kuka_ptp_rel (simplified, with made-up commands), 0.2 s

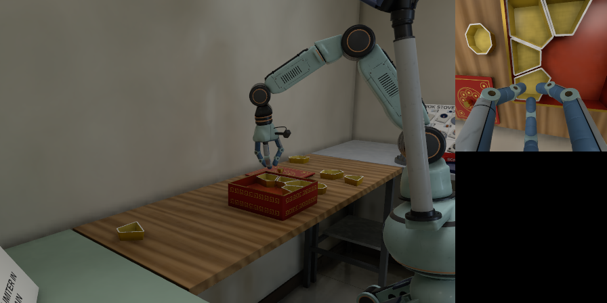R joints -29 18 97 -13 64 -25, 403 194 127, -7 -16 -98, 49 86 -17, 20, tips 0 -18 147, 15 9 146, -16 9 146. Torso joints 180. Base. Camera -391 1294 447, 66 -73 -20, -74 -67 0

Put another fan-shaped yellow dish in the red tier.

PTP_REL {A1 5.79, A2 -3.07, A3 4.38, A4 2.14, A5 -1.30, A6 7.23}
GRIP(20.5)
